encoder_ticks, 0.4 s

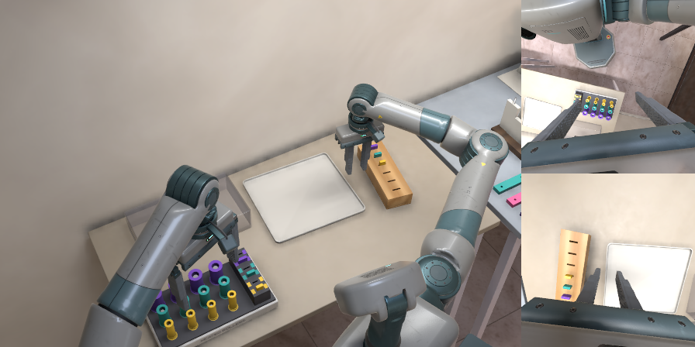R joints 99 81 -88 101 -86 101 -130, 491 -575 129, 0 1 -100, 51 86 1, 37. L joints 145 32 -88 101 144 -108 80, 369 132 488, 0 0 -100, 0 100 0, 128. Torso joints 613. Base. Camera -198 573 1550, 46 -49 -74, -76 -65 -4
3179,2971,1045,3193,1069,3193,574,37,3693,2411,1051,3202,3682,822,2955,128,613,0,0,2048

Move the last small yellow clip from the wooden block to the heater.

3151,3014,1058,3046,1028,3182,400,37,3692,2411,1051,3202,3682,821,2955,128,613,0,0,2048
